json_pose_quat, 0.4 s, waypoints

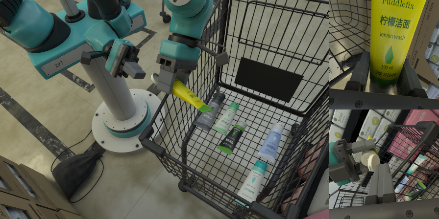R 515 0 892, 99 7 -9, -3 -67 -74, 0. L 619 37 899, 27 -61 -74, 12 -74 66, 42. Camera 914 -135 1295, -52 25 -82, 58 80 -13
{"right": {"position": [0.515, 0.000, 0.892], "rotation": [0.297, -0.684, 0.280, -0.604], "gripper": 0.000}, "left": {"position": [0.619, 0.037, 0.899], "rotation": [0.342, 0.927, 0.106, 0.109], "gripper": 0.042}}

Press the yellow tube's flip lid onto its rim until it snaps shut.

{"right": {"position": [0.523, 0.003, 0.891], "rotation": [0.290, -0.688, 0.276, -0.606]}, "left": {"position": [0.618, 0.036, 0.900], "rotation": [0.344, 0.927, 0.107, 0.106], "gripper": 0.036}}
